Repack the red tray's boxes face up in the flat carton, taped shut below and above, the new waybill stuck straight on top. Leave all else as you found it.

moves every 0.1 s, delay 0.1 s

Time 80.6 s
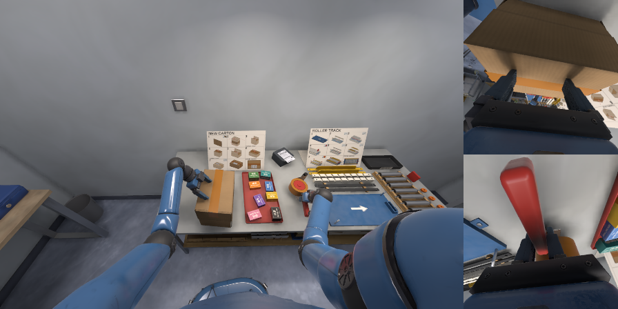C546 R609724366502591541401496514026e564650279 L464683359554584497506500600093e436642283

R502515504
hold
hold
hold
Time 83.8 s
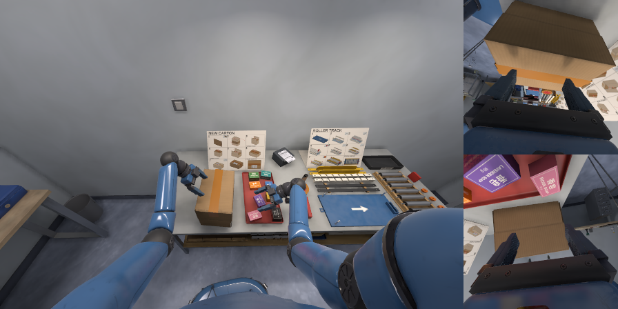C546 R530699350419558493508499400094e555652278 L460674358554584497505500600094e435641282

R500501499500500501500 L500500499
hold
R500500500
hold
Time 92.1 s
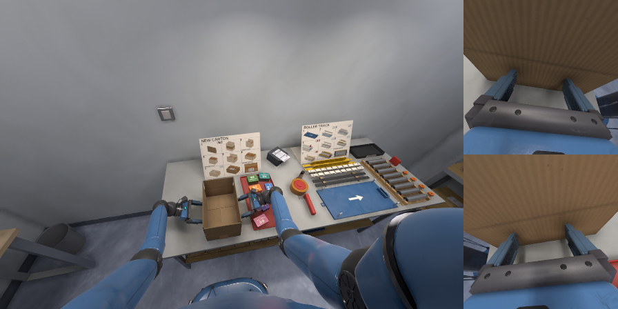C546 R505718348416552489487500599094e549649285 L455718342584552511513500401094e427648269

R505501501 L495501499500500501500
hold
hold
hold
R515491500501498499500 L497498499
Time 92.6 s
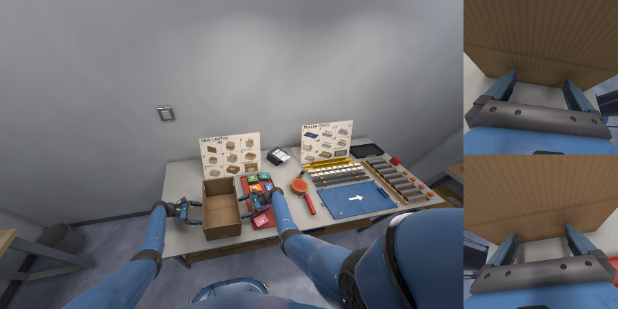C546 R507718348416553489487500599094e549649284 L454718341584553511513500401094e427648268

R529484499503496498476 L494496499
R537484490509489495500 L493495499
R539487480515481491500 L492494498
R538491476517477488500 L490493498
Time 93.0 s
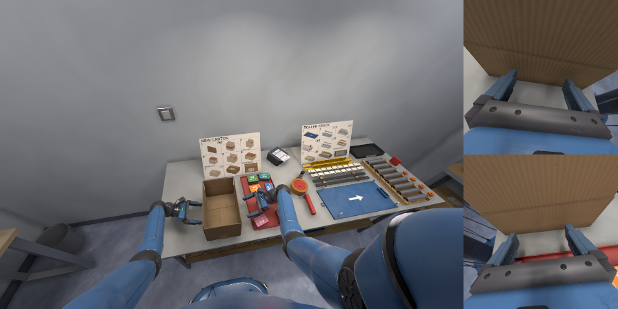C546 R517713346419557486479494598094e552651281 L452717340584553511513500401094e426648268

R536495475517476486500 L489492498
R536497476517477484500 L489491498
R537498477517478483500 L490490499
R539497477517479482500 L494489499
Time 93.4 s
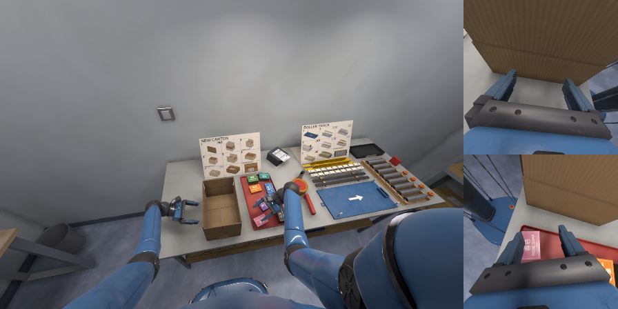C546 R534711336439577480445478581070e551654271 L447714340584553511513500401094e425648266

R541496476517479482500 L498487499
R544491473516480481500 L499487499
R547485470514480480500 L500488500
R546480469511482481500 L500489500
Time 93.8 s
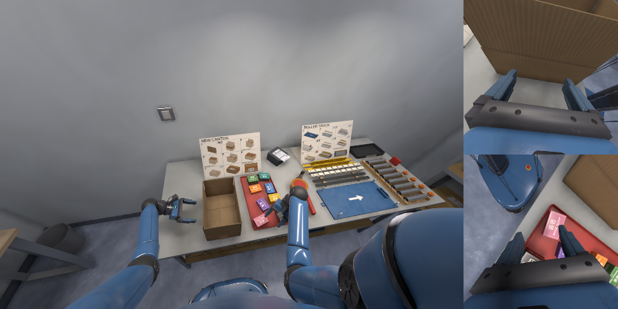C546 R551708326468594488418479554070e548657256 L445709339584553511513500401094e425649264

R544478469509485483500 L500490500
R537480473507488486500 L500491500
R529483479505491489500 L500492500
R516490489502495493500
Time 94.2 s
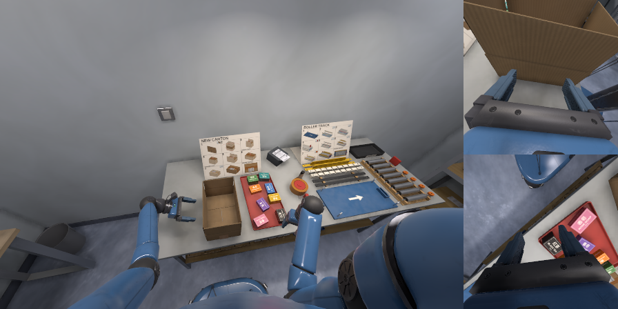C546 R570699313494600498405495531070e543657242 L445704340584553511513500401094e426650263

hold
R501501500
hold
hold
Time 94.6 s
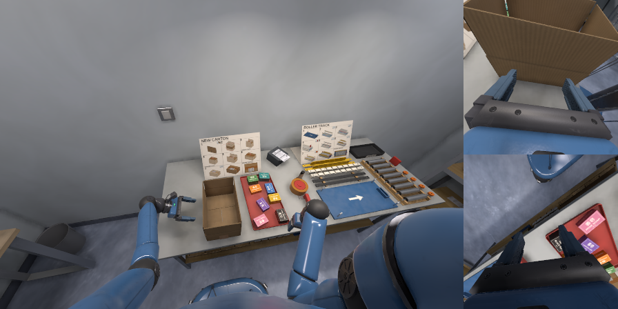C546 R574697310500600500404500527070e542656239 L445703340584553511513500401094e426650262

hold
B500498504
R500499500 B498491515
B496480531
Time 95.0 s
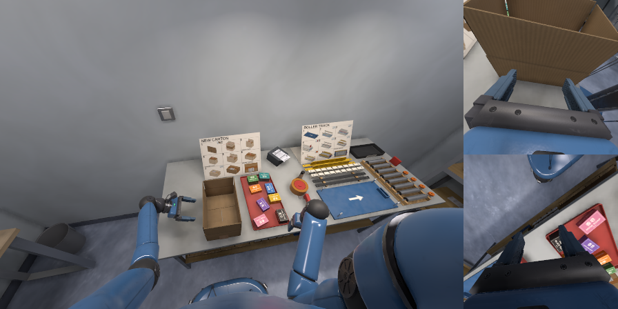C546 R574697310500600500404500527070e542656239 L446703340584553511513500401094e426650262

B495471545
B494464556
B493458564
L502499500 B493456568
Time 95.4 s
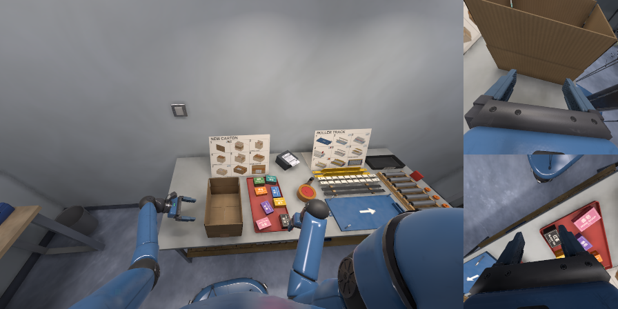C546 R574696310500600500404500527070e543656239 L446703340584553511513500401094e427650262

B494457568
B495460563
B495466554
B496474542
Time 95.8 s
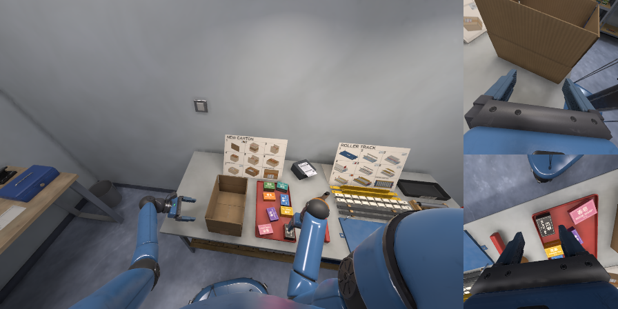C546 R574697310500600500404500527070e541656240 L445703340584553511513500401094e426650263

B497483527
B498493512
hold
hold
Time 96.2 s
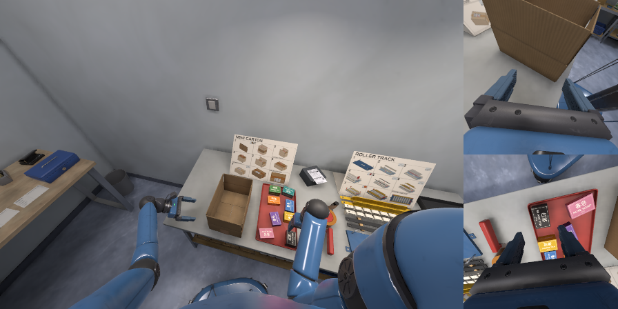C546 R573697310500600500404500527070e541656239 L445703340584553511513500401094e425650262

hold
hold
hold
R502501500 L502500500
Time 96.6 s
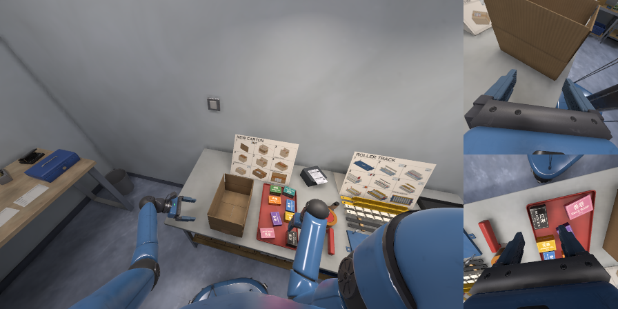C546 R574696310500600500404500527070e543656239 L446703340584553511513500401094e427650262

R500505500e500505500 L500505500e500505500
R499512500e500513500 L499513500e500514500
R499519500e500520500 L499520500e500520500
R499523500e500521499 L499522500e500521500
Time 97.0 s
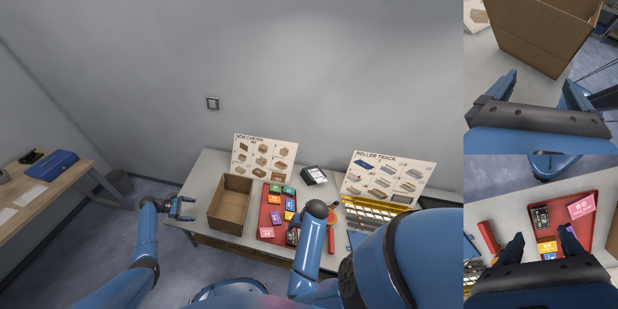C546 R574697310500600500404500527070e542656239 L445703340584553511513500401094e426650263

R500522500e500521499 L500521500e500521500
R501516499e500520501 L501516500e500520499
R501508499e500512501 L501508500e501512499
hold
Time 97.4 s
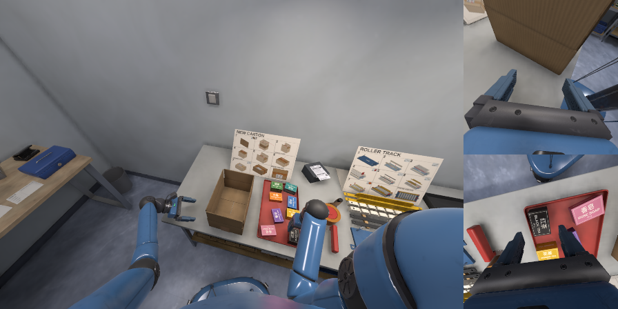C546 R574697310500600500404500527070e542656239 L445703340584553511513500401094e426650262

hold
hold
hold
R501513501
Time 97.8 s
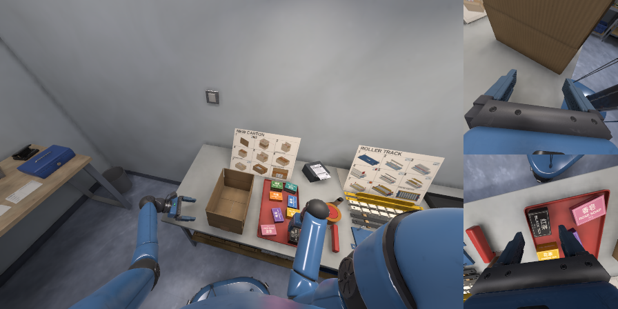C546 R574696310500600500404500527070e542656239 L446703340584553511513500401094e426650262

R501527501
R501533500
R500533500
R500527500
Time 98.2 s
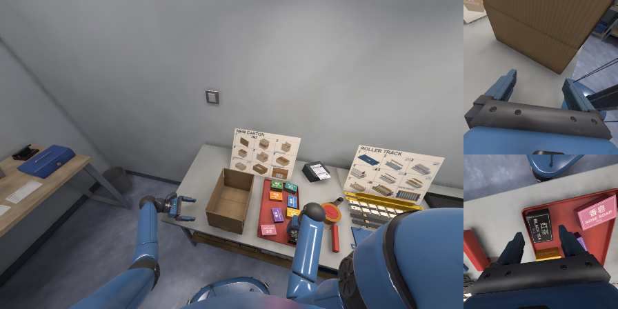C546 R574706310500600500404500527070e541656238 L446703340584553511513500401094e426650262

R500520500501500500460
R500510500501500500460
R500503500500500500460
hold
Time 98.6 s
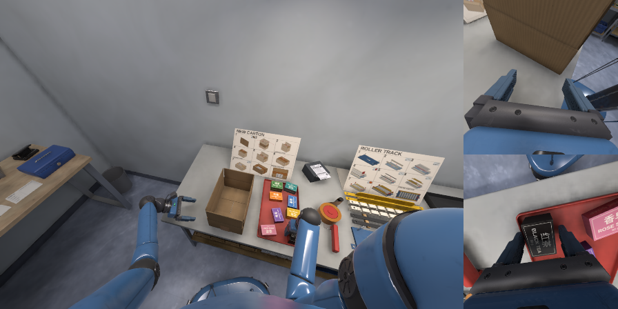C546 R574715310500600500404500527070e541656237 L446703340584553511513500401094e426650262

hold
R500499500500500500460
R500500500500500500490
R500500499500500500490
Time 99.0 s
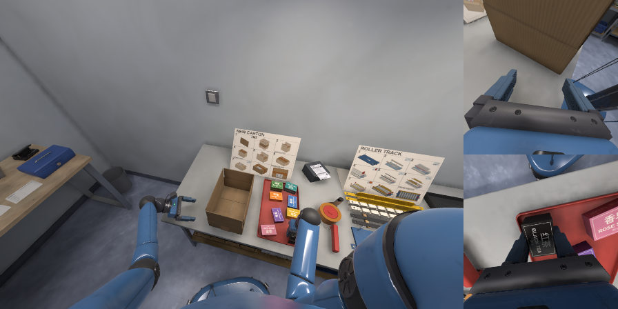C546 R574715310500600500404500527048e541656238 L446703340584553511513500401094e426650262

R500497499500500500490
R500482500
R499464501
R495448504501500500500
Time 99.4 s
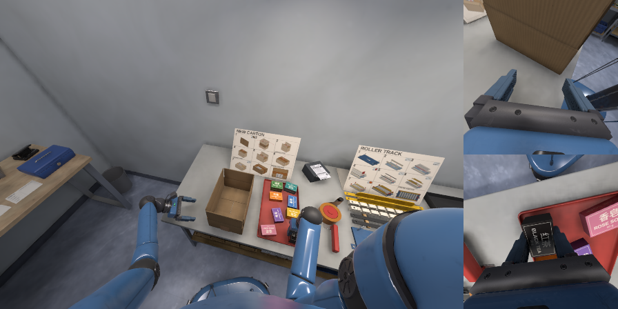C546 R574710310500600500404500527048e541656238 L446703340584553511513500401094e426650262

R491438507503500499500
R487435511510500497500
R482436514517500495500
R475439519520500496500
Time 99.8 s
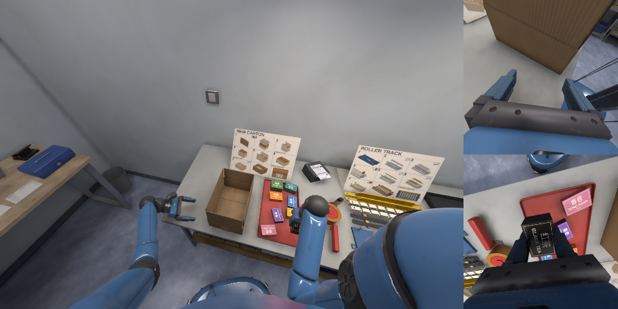C546 R570683314504599511404500527048e542656239 L446703340584553511513500401094e426650262

R468446525519500499500
R460459533516500502500
R453473539511499505500
R448486543506499507500
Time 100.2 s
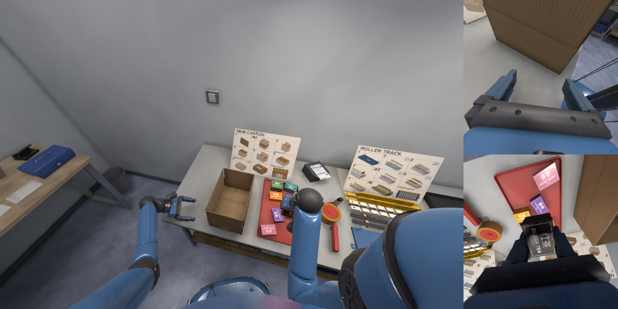C546 R555662326505593536404495527048e545657241 L446703340584553511513500401094e426650263

R446495544501499508500
R445499545499499508500
R444499544498499506500
R444499544496499505500
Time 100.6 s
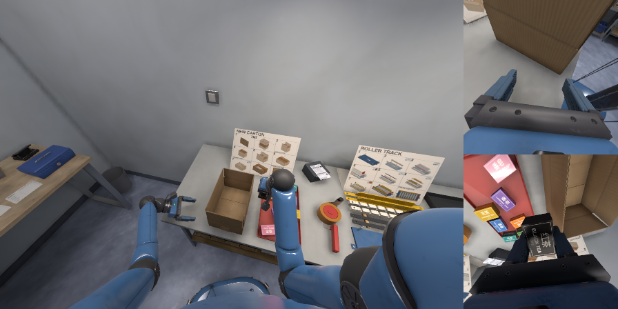C546 R531660345495593537405485526048e545656259 L446703340584553511513500401094e426650262

R446502543494499504500
R452514540489500500500
R461528536483500497500
R481547523480500495500
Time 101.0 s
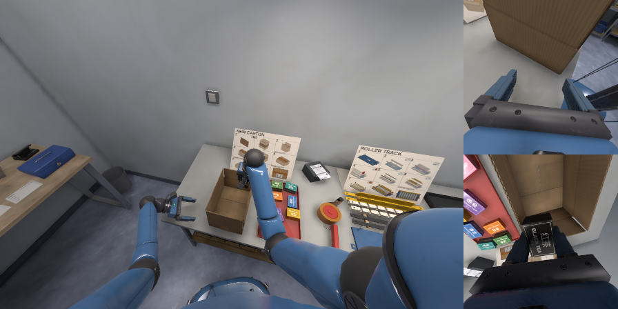C546 R510665363494597523405487527048e536650281 L446703340584553511513500401094e426650262

R500561510480500494500
R509567502487500496500
R510566501
R508562500
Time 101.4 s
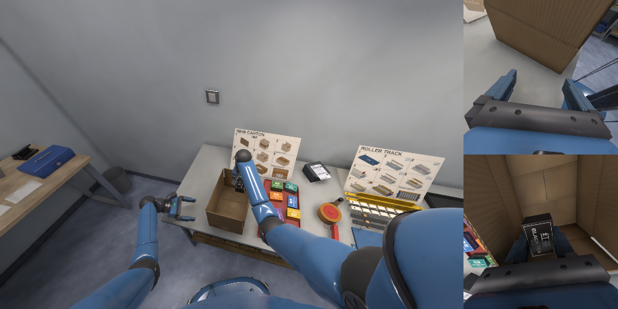C546 R509691367500600499404501529048e532644292 L446703339584553511513500401094e426650262

R504554500
R501541500
R500529500501500500511
R500515499
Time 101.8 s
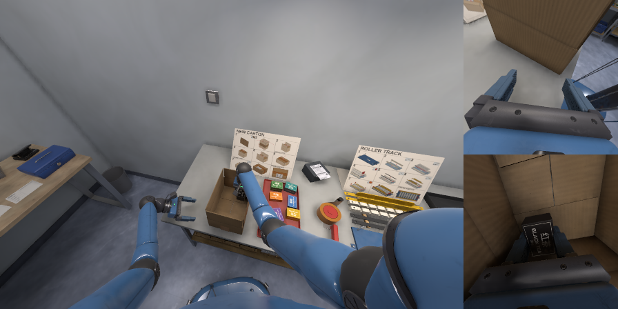C546 R511712368500600500404500529048e533645292 L446703340584553511513500401094e426650262

hold
R501500499
hold
hold
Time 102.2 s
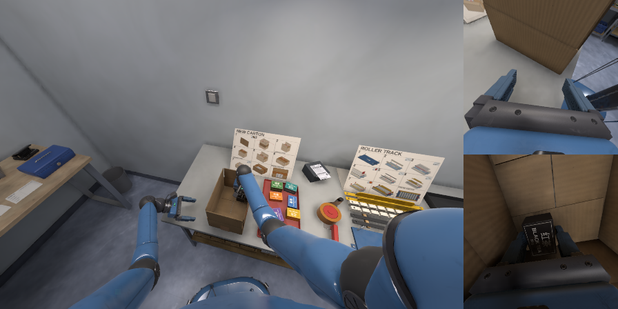C546 R511714368500600500404500529059e533645291 L446703340584553511513500401094e426650262

hold
hold
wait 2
R499499500
hold
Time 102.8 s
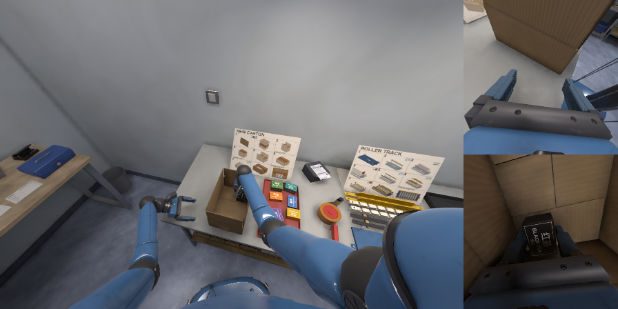C546 R511714368500600500404500529059e533645291 L446703340584553511513500401094e426650262

hold
hold
R500484500
R499466500
R496450499
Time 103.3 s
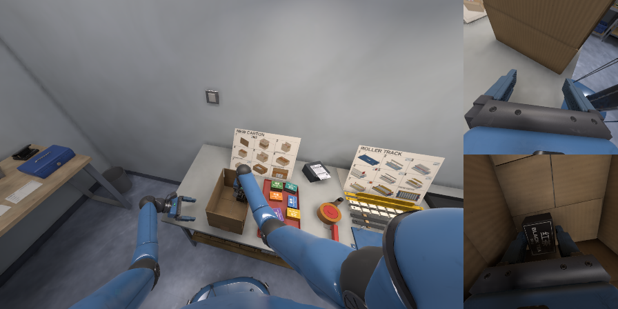C546 R511712368500600500404500529059e533645291 L446703340584553511513500401094e426650262

R493439498
R491432498502500501500
R493431498506498502507
R504438501512490502500
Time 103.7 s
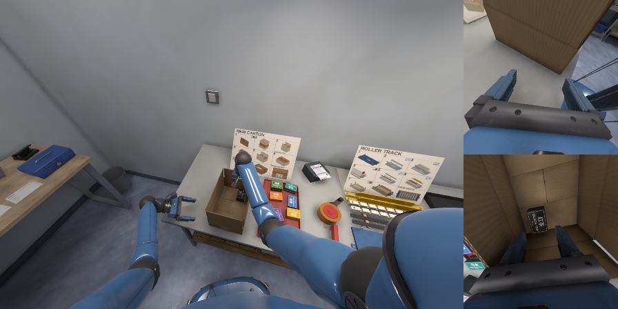C546 R508686367499600502404499529059e532645292 L446703340584553511513500401094e426650262

R519449504517480502500
R535472507512471498500
R547493511504464492500
R552505513500462489500
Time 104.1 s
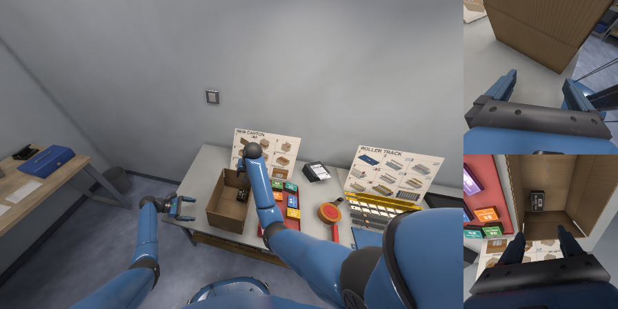C546 R515665369495598521400494501066e536647289 L446703340584553511513500401094e426650263

R553508513498462490500
R552512513495461491500
R552516514492461492500
R553525514489462494500
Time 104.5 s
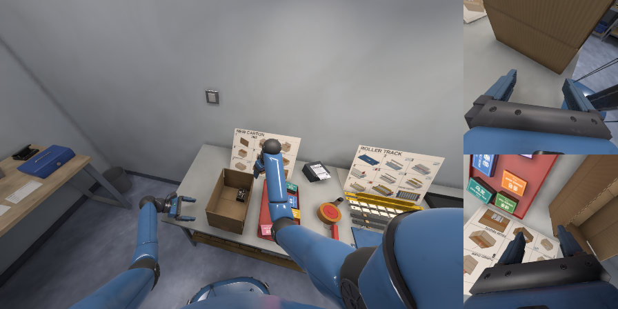C546 R538669374498599515417506445066e543645293 L446703340584553511513500401094e426650262

R552534515489463496500
R545542514493468498500
R537545513498474499500 L500500500
R527540510500481499500
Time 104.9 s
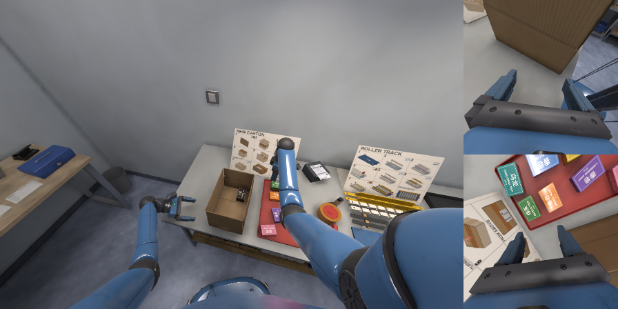C546 R560683381499600500458499409066e552639303 L445703340584553511513500401094e426650262

R518530507501488499500
R508517503501494499500
hold
hold
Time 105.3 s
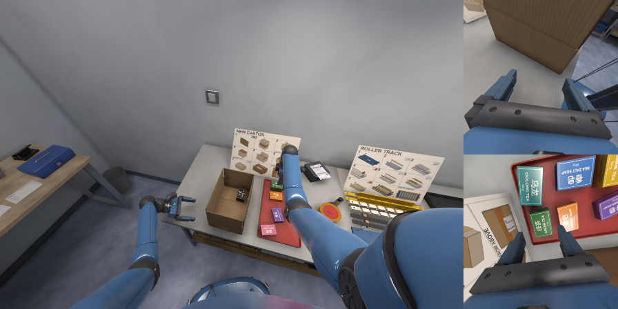C546 R568697384500600499477499403066e555636305 L445703340584553511513500401094e426650262

hold
R498513501501499500500
R497526501
R497533500500499500500
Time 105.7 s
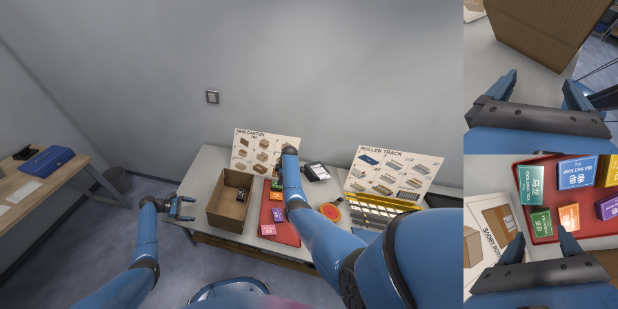C546 R568699384500600500478500403066e555636305 L446703340584553511513500401094e426650262

R498532501
R499528500
R499520500501500500460
R500510500501500500460
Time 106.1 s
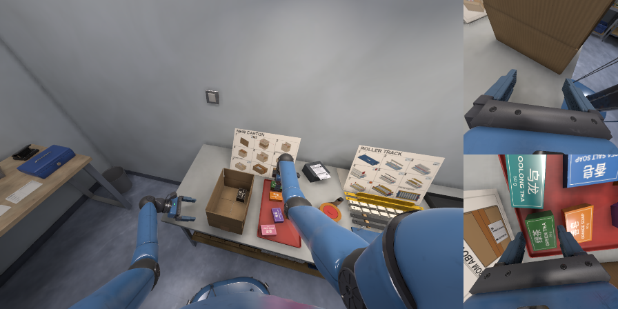C546 R567713384500600500479500402066e555634308 L445703340584553511513500401094e426650262

R500502499500500500460
hold
R500500500500500500460
R500500500500500500490
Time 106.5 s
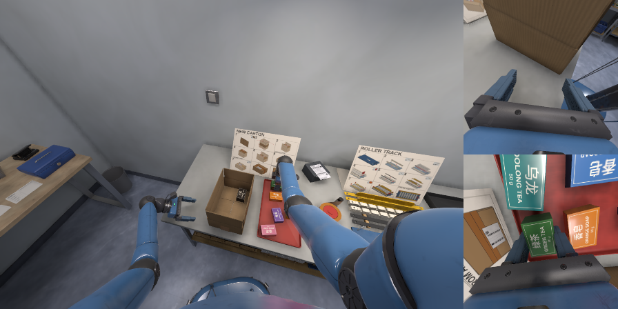C546 R567715384500600500479500402049e555634308 L446703340584553511513500401094e426650262

R500497500500500500490
R500483500500500500490
R499466500
R496450497
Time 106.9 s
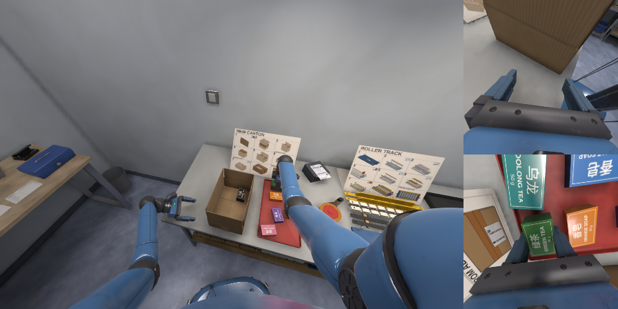C546 R567712384500600500479500402048e555635307 L445703340584553511513500401094e426650262

R491440494
R486436491
R482438489500501500500
R478444487507501500500
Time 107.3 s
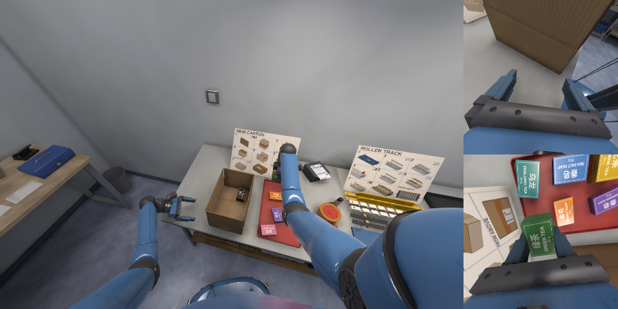C546 R563688382500600501479501402048e553638303 L445703340584553511513500401094e426650262

R474449485514501500500
R467457479517501500500
R456464473518501502500
R448476468514501504500
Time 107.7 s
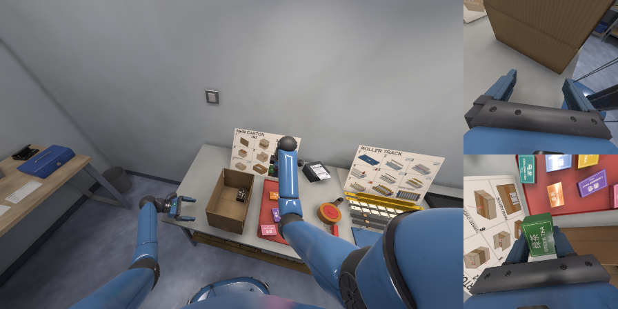C546 R552666375501598519477519405048e548645293 L445703340584553511513500401094e426650262

R444488467509501505500
R443496467505500506500
R443500467502500507500
R442501466500500507500
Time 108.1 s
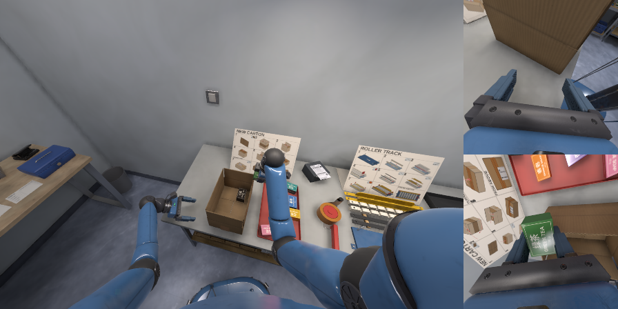C546 R529659362495594535474533409048e541652278 L446703340584553511513500401094e426650262

R442500465499500508500
R442500465498500508500
R442502466497500507500
R448516471492500503500
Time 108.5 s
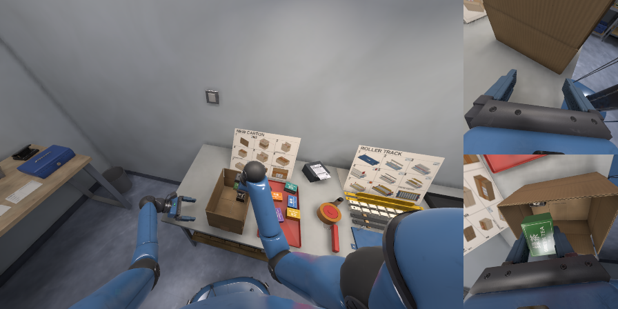C546 R503659347486593534470529409048e537654269 L446703340584553511513500401094e426650262

R458535478487500498500
R471551487482500492500
R483561494479500488500
R490564497483500490500
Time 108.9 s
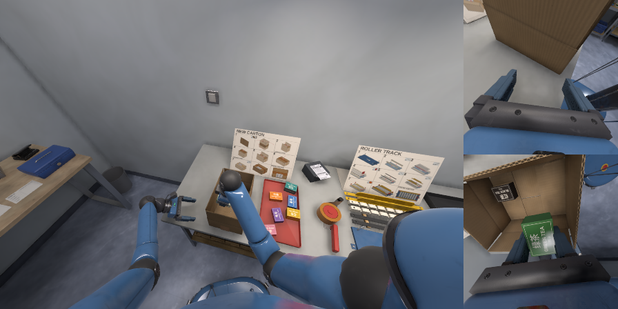C546 R485673337489598517471514405048e532653269 L446703340584553511513500401094e426650263

R492564498491500494500
R494560498496500497500
R496552498
R498541499
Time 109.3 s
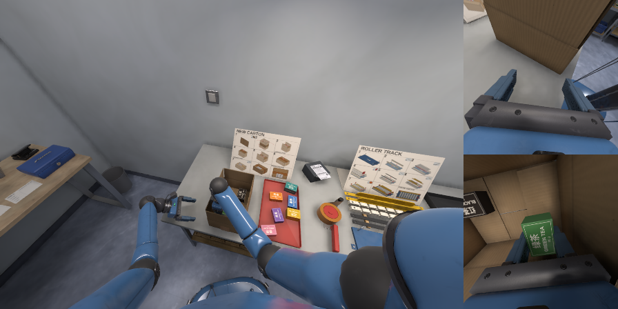C546 R482700336500600499471500404048e528652272 L446703339584553511513500401094e426650262

R500530499501500501511
R500517500
hold
R500500500
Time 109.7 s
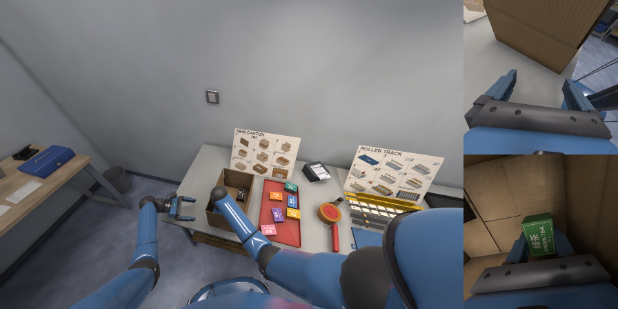C546 R481714335500600500471500404048e529652271 L446703340584553511513500401094e426650262

hold
hold
hold
hold
